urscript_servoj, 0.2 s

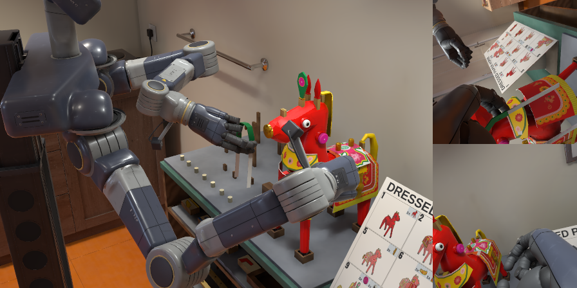R joints 60 63 -19 69 94 -99 12, 503 -381 337, 3 86 -51, 99 4 13, 5, tips 17 33 106, 18 61 107, 6 44 74, -10 40 67, -21 39 60. L joints -5 98 -87 114 29 -92 15, 416 -118 299, 88 21 -42, -21 98 4, 63, tips 15 -8 125, 24 -86 125, 7 -85 126, -10 -42 56, -22 -41 51. Torso joints 512. Base. Camera 134 -1200 832, 18 88 -44, 98 -21 -4
servoj([1.0505, 1.0952, -0.3240, 1.1999, 1.6391, -1.7361, 0.2016]) # right
rq_move(243) # right
set_thumb([0.017, 0.033, 0.106]) # right
set_index([0.018, 0.061, 0.107]) # right
set_middle([0.006, 0.044, 0.074]) # right
set_ring([-0.010, 0.040, 0.067]) # right
set_little([-0.021, 0.039, 0.060]) # right
servoj([-0.0908, 1.7066, -1.5247, 1.9941, 0.5077, -1.6118, 0.2694]) # left
rq_move(88) # left
set_thumb([0.015, -0.008, 0.125]) # left
set_index([0.024, -0.086, 0.125]) # left
set_middle([0.007, -0.085, 0.126]) # left
set_ring([-0.010, -0.042, 0.056]) # left
set_little([-0.022, -0.041, 0.051]) # left
set_torso([0.512])
set_base([0.000, 0.000, 0.0000])

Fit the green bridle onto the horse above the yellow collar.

servoj([1.0500, 1.0985, -0.3233, 1.1996, 1.6402, -1.7365, 0.2049]) # right
set_middle([0.006, 0.044, 0.075]) # right
servoj([-0.2704, 1.7583, -1.5004, 1.8439, 0.5497, -1.6673, 0.2472]) # left
rq_move(128) # left
set_thumb([0.016, -0.018, 0.124]) # left
set_index([0.023, -0.081, 0.125]) # left
set_middle([0.007, -0.080, 0.125]) # left
set_ring([-0.010, -0.041, 0.057]) # left
set_little([-0.021, -0.041, 0.051]) # left
set_torso([0.510])
set_base([0.000, 0.000, -0.0004])
